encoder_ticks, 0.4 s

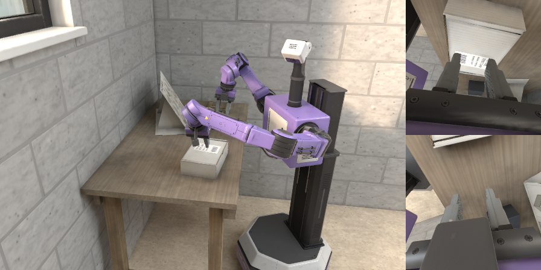R joints 154 47 65 123 -15 -112 42, 356 -159 194, 14 -8 -99, 86 -48 16, 40. L joints 112 35 84 72 -5 -118 -36, 529 116 172, -25 -44 -86, 87 -49 0, 40. Torso joints 567. Base. Camera 826 1336 801, -22 -88 -43, -97 24 0
3801,2585,2790,3446,1881,772,2525,40,3321,2442,3007,2870,1994,702,1636,40,567,0,0,2048

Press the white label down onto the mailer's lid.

3801,2586,2790,3447,1880,773,2525,40,3274,2345,3022,2951,1865,902,1654,40,568,0,0,2048
